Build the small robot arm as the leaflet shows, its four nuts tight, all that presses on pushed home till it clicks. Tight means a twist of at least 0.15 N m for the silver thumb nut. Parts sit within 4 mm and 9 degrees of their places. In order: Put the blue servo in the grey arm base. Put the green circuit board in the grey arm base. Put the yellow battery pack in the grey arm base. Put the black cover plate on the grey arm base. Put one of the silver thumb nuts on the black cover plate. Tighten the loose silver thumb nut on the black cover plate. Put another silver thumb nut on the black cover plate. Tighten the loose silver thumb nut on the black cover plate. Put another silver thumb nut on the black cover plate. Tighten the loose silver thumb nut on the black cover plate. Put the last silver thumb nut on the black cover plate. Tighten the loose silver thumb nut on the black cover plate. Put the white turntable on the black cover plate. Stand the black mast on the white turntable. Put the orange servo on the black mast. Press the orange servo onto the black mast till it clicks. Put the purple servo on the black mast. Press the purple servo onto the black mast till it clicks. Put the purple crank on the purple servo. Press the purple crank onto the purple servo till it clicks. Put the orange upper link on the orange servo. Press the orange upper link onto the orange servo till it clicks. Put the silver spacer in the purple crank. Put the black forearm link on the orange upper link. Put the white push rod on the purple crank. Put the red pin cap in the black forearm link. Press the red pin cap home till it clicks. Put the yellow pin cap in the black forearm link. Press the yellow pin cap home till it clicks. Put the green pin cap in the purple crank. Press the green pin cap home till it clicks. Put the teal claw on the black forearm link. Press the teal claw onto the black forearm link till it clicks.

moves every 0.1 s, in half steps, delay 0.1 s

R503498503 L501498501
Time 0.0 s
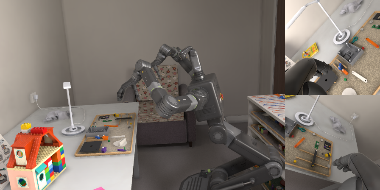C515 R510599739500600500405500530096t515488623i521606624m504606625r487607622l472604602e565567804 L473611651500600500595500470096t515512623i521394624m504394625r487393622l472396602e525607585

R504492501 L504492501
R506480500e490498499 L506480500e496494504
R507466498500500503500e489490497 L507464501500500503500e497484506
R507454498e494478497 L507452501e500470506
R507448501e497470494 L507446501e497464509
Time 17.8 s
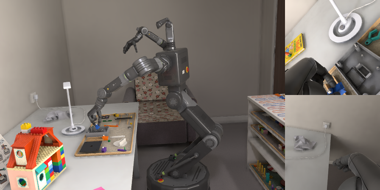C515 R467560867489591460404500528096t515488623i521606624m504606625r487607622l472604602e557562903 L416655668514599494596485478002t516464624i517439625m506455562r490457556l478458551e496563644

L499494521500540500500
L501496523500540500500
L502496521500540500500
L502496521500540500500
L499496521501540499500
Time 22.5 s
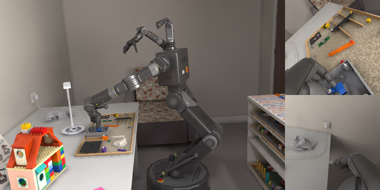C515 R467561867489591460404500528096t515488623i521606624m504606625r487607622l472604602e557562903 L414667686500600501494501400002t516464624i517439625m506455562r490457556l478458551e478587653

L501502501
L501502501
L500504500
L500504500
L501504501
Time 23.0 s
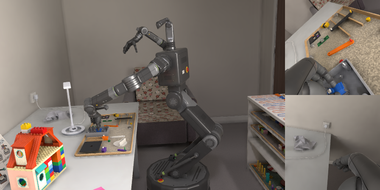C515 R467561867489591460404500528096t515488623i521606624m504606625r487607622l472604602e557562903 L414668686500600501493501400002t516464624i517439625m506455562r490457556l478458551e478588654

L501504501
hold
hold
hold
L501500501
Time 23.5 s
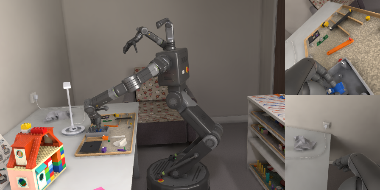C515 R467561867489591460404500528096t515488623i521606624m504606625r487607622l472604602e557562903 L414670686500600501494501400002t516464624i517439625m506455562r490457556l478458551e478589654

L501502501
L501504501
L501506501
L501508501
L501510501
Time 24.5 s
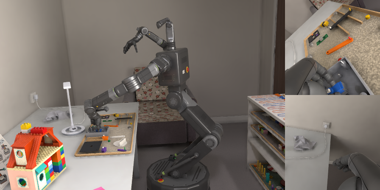C515 R468560867488591460404500528096t515488623i521606624m504606625r487607622l472604602e557562903 L414671686500600501494501400002t516464624i517439625m506455562r490457556l478458551e477590655

L499500499500500500500
L500498500t502472488
hold
hold
hold
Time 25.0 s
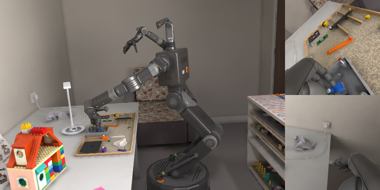C515 R467561867489591460404500528096t515488623i521606624m504606625r487607622l472604602e557562903 L414671686500600502494502400002t516464624i517439625m506455562r490457556l478458551e477589654

L500502500499500499500
hold
L501500501t506460477i507538478m500500501r500500501
L501498501t507456473i508541474
Lt502476490i503522491m500500501r499500500
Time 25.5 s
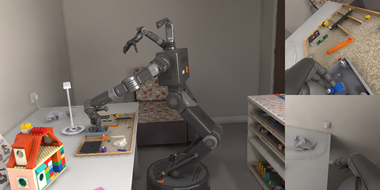C515 R467560867489591460404500528096t515488623i521606624m504606625r487607622l472604602e557562903 L414670686500600501494501400001t516464624i516440625m506455563r490457556l478458551e477589654

L501498501t500501500i501500500m500500499r500500499
Lt500501500i501499500
Lt500502500i501498500
Lt500502500i500498500
Lt500503500i500497500
Li500497500
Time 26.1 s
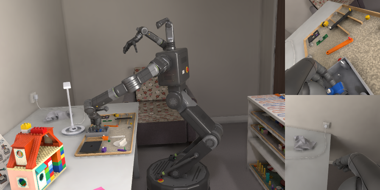C515 R467560867489591460404500528096t515488623i521606624m504606625r487607622l472604602e557562903 L415670686500600501494501400005t515466624i516437625m506455562r490457556l478458551e477589654

Lt501505500m500501504r500502502l500501501
Lt500504500i499500500m500502507r500503504l501502505
Lm500502507r500500505l500501503
Lm500500506r500501504l501502503
Lm500500502l500501504
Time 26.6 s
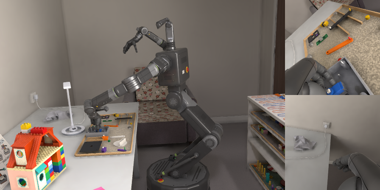C515 R467560867489591460404500528096t515488623i521606624m504606625r487607622l472604602e557562903 L415670686500600501494501400011t515472624i516434625m506457568r490459560l478460555e477589654

Lm500500502r500500502
Lm500500502r500500502
Lr500500502l501500502
L500492500m500499502r500500502
L501476501r500500502
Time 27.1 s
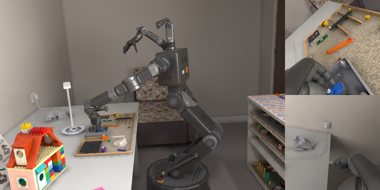C515 R467560867489591460404500528096t515488623i521606624m504606625r487607622l472604602e557562903 L415670686500600501494501400012t515472624i515434625m507458572r490459563l478461558e477589654

L501456501r500500502
L502446504496492499500m500500501
L502442510490484499500t500502500i500498500
L501444523487474499500
L501446534486466498500t500502500
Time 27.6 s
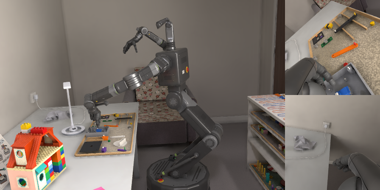C515 R467560867489591460404500528096t515488623i521606624m504606625r487607622l472604602e557562903 L415661687501600498499498400013t515473624i515434625m507457574r490460566l479461560e480584651

L501454542489462497500
L503462547491460497500
L503468549494460497500
L503474552496460499500
L503478552497460497500
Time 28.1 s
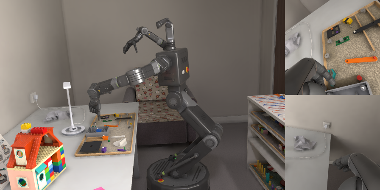C515 R467561867489591460404500528096t515488623i521606624m504606625r487607622l472604602e557562903 L415650697505599489531488406015t515475624i516432625m507457574r490460566l479461560e484578648

L504484554500458497500
L506488555500458497500
L506490555501460499500
L504492556501460499500
L506496558501458499500
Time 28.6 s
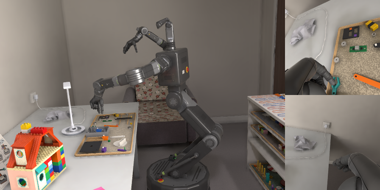C515 R467561867489591460404500528096t515488623i521606624m504606625r487607622l472604602e557562903 L416646710511599491562486423015t515475624i516432625m507457574r490460566l479461560e484578649

L506502561501458499500
L507504562500458500500
L506508564501460501500
L506510564501460501500
L506518566501460501500e460538536
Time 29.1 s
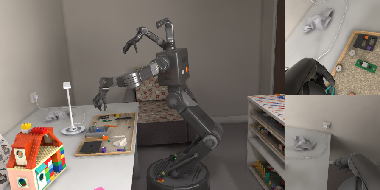C515 R467561867489591460404500528096t515488623i521606624m504606625r487607622l472604602e557562903 L418647726513599496585486449015t515475624i516432625m507457574r490460566l479461560e478584653

L506524569502460504500e456542543
L507530571500460508500
L507540571499460510500
L507552562498464514500
L505560549496470516500
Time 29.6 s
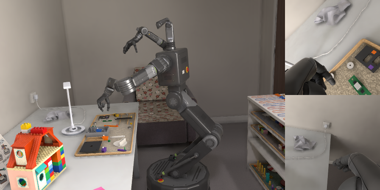C515 R467561867489591460404500528096t515488623i521606624m504606625r487607622l472604602e557562903 L419654743509600501598491482015t515475624i516432625m507457574r490460566l479461560e468596664

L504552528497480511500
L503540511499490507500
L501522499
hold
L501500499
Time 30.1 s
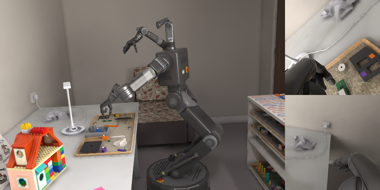C515 R467561867489591460404500528096t515488623i521606624m504606625r487607622l472604602e556562903 L419666750501600500600499498015t515475624i516432625m507457574r490460566l479461560e465607673

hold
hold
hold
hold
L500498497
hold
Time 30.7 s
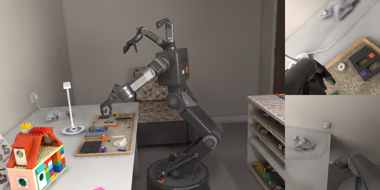C515 R467561867489591460404500528096t515488623i521606624m504606625r487607622l472604602e557562903 L419666750501600500600499497015t515475624i516432625m507457574r490459566l479461560e465607673

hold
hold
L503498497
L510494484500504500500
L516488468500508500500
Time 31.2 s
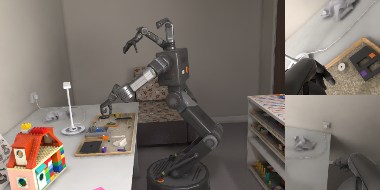C515 R467561867489591460404500528096t515488623i521606624m504606625r487607622l472604602e557562903 L419666750501600500600499497015t515475624i516432625m507457574r490459566l479461560e465607673

L527480448500514500500
L534476438500520500500
L538482434500524500500
L535496443501522501500
L525514463501514501500
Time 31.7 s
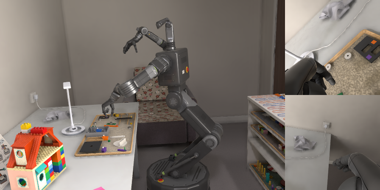C515 R467561867489591460404500528096t515488623i521606624m504606625r487607622l472604602e557562903 L426662737500600500599500484015t515475624i516432625m507457574r490459566l479461560e473596659

L511526486
L501520499500502500500
L499508501
hold
hold
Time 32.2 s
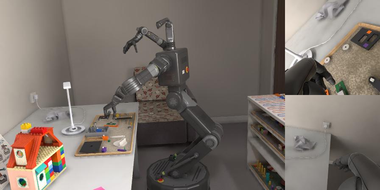C515 R467561867489591460404500528096t515488623i521606624m504606625r487607622l472604602e557562903 L429666733499600500597501477015t515475624i516432625m507457574r490459566l479461560e477593655

L503512497500502500500
L504524493
L504526493500502497500
L503516497
L501514501
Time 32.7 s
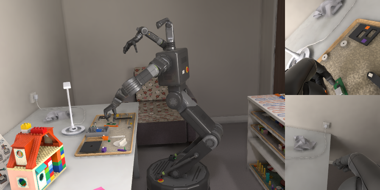C515 R467561867489591460404500528096t515488623i521606624m504606625r487607622l472604602e557562903 L429671732501600500597500476015t515475624i516432625m507457574r490459566l479461560e478594655

L500514500
L500512500
L500508500
hold
hold
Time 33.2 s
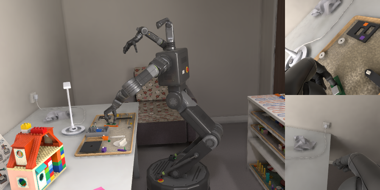C515 R467561867489591460404500528096t515488623i521606624m504606625r487607622l472604602e557562903 L429674732501600500597499476015t515475624i516432625m507457574r490459566l479461560e477595656

Lt500497500i499501500
Lt500494500i499503500
hold
Lt500495500i500504500
L500500500t500496500i501504500
Lt500496500i501504500
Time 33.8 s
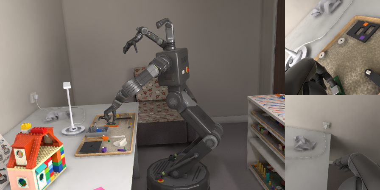C515 R467561867489591460404500528096t515488623i521606624m504606625r487607622l472604602e557562903 L429674732501600500597499476008t515469624i515435625m507457574r490459566l479461560e477595656

Lt500496500i501504500
Lt500499500i499500500
Lt501490496i501510497m500500499r500500499l500500499
Lt502479492i503520492m500500497r500500497l500500497
Lt503473488i505526488
L501494501m500500497r500500497l501500497
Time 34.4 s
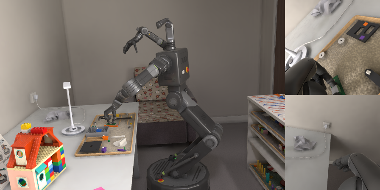C515 R467561867489591460404500528096t515488623i521606624m504606625r487607622l472604602e557562903 L429674732501600500597499476002t515465624i515439625m507457573r490460565l479461559e477596656

L501488501i505525489m500500497r500500497l501499497
L500480500m500500497
L500476500m500500497r500500497l500500498
L500474500m500500497l500500498
L501476499m500500497r499499497l500500498
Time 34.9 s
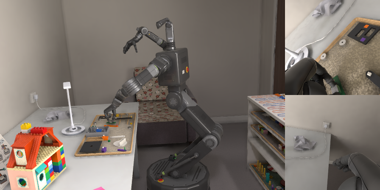C515 R467561867489591460404500528096t515488623i521606624m504606625r487607622l472604602e557562903 L429671732501600500597499476001t515464624i515439625m507457568r491460560l479460554e478594656

hold
L500494500m500500497r500499498l500499499
hold
hold
Lt502475489m500499499r499499499l500499499
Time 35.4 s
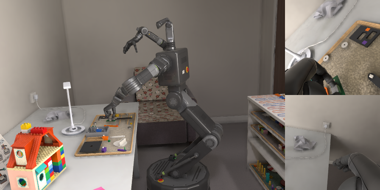C515 R467561867489591460404500528096t515488623i521606624m504606625r487607622l472604602e557562903 L429668732501600500597499476001t516464624i515439625m507456564r490459557l479459552e478593655

L501488499499500501500
L500472494497500506500
L492462476496498507500
L479464450496492510500
L464474424499486510500
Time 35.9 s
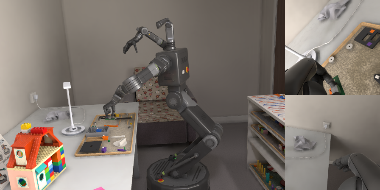C515 R467561867489591460404500528096t515488623i521606624m504606625r487607622l472604602e557562903 L428663728497600498597502477001t515464624i515439625m507456563r490458556l478458551e479590653

L455484408504480507500
L451490398507478504500
L451492395510478501500
L457500401508482497500
L470514416506488494500
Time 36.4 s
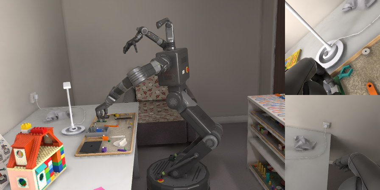C515 R467560867489591460404500528096t515488623i521606624m504606625r487607622l472604602e557562903 L416660704493600502600507494001t515464624i515439625m507456563r490458556l478458551e487577647

L482528441501494493500
L492536470
L498530493500500497500
hold
L501502501
